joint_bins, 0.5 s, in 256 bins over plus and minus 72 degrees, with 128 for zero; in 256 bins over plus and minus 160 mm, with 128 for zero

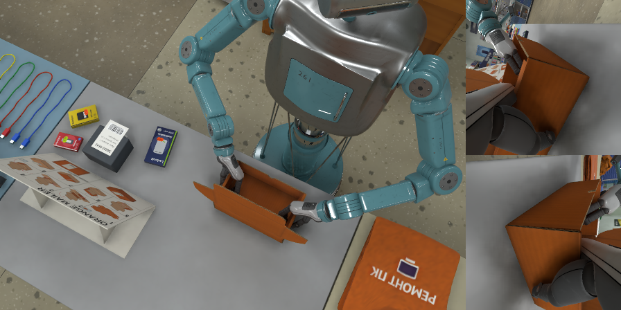R joints 30 38 -56 108 30 -44 -47, 474 -114 867, 67 -12 -73, 2 99 -14, 3, tips 15 47 124, 20 65 123, 4 65 124. L joints 24 41 -43 106 56 -45 -57, 452 141 862, 47 -1 -88, -8 99 -6, 11, tips 16 -45 122, 22 -71 125, 4 -71 125. Torso joints 372. Base. Camera 800 155 2170, -32 -22 -92, -54 84 -1

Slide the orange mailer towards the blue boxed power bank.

128 128 128 128 128 128 128 0 128 128 128 128 128 128 128 128 128 132 124 125 131 111 113 140 0 127 126 128 128 129 128 128 130 128 128 128 128 128
